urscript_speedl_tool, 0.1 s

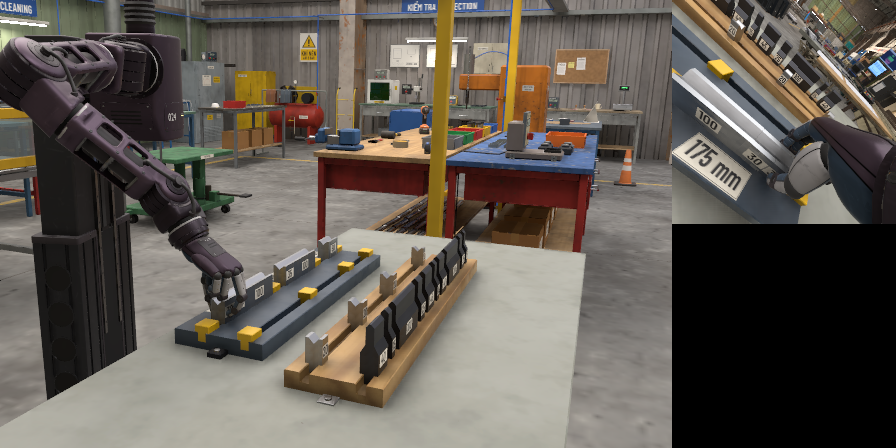R -175 356 959, -1 100 1, 92 1 -38, 21, tips 13 22 104, 21 55 106, 5 55 105, -8 35 47, -18 35 43. Base. Camera 404, 0 22 98, 100 -2 0

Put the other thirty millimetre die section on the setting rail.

speedl(in_tool([-0.009, 0.002, -0.011, 0.00, 0.00, 0.00]), a=5)
rq_move(235)
set_thumb([-0.010, -0.110, 0.040])
set_index([0.010, 0.070, 0.020])
set_middle([0.000, 0.050, 0.010])
set_ring([0.000, 0.000, 0.000])
set_little([0.000, 0.000, 0.000])
set_base([0.000, 0.000, 0.00])
